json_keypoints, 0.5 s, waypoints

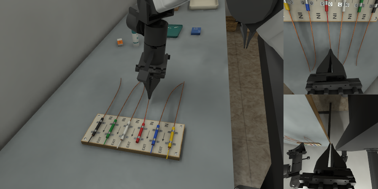R 224 -185 880, 4 75 -67, -100 8 3, 4. L 467 67 829, 14 0 -99, 98 17 13, 0. Camera 290 520 1214, 32 -72 -61, -94 -33 -10
{"right": {"points": [218.5, -274.0, 960.1, 235.3, -185.6, 879.9, 211.9, -183.6, 880.6]}, "left": {"points": [451.2, 67.1, 947.9, 477.2, 68.3, 830.3, 457.7, 64.8, 827.7]}}

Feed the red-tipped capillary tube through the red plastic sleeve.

{"right": {"points": [219.1, -273.4, 960.7, 235.5, -185.0, 880.4, 212.1, -183.2, 881.1]}, "left": {"points": [451.0, 73.4, 945.9, 477.1, 74.6, 828.3, 457.6, 71.2, 825.7]}}
